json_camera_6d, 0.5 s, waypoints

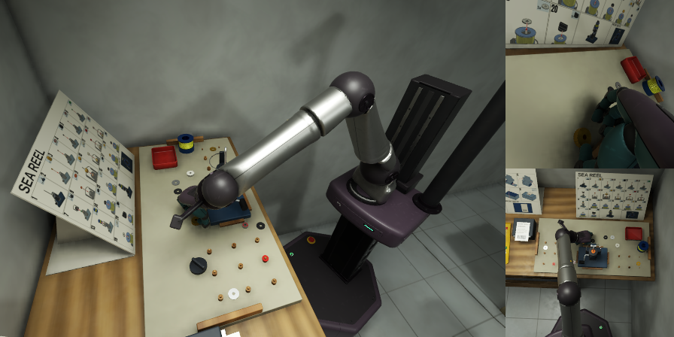R -161 139 739, 0 69 72, -75 -48 46, 20, tips 17 22 106, 17 72 107, 6 43 74, -10 40 66, -21 39 60. Base. Camera 1484, 9 -76 -64
{"arm": {"position": [-0.161, 0.139, 0.739], "rotation": [-0.665, 0.539, -0.517, -0.746, -0.478, 0.463], "gripper": 0.020, "thumb": [0.017, 0.022, 0.106], "index": [0.017, 0.072, 0.107], "middle": [0.006, 0.043, 0.074], "ring": [-0.010, 0.040, 0.066], "little": [-0.021, 0.039, 0.060]}, "base": [0.000, 0.000, 0.000]}

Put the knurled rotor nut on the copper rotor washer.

{"arm": {"position": [-0.156, 0.148, 0.747], "rotation": [-0.665, 0.539, -0.517, -0.747, -0.478, 0.463], "gripper": 0.020, "thumb": [0.017, 0.023, 0.107], "index": [0.017, 0.072, 0.107], "middle": [0.006, 0.043, 0.074], "ring": [-0.010, 0.040, 0.066], "little": [-0.022, 0.040, 0.059]}, "base": [0.000, 0.000, 0.000]}
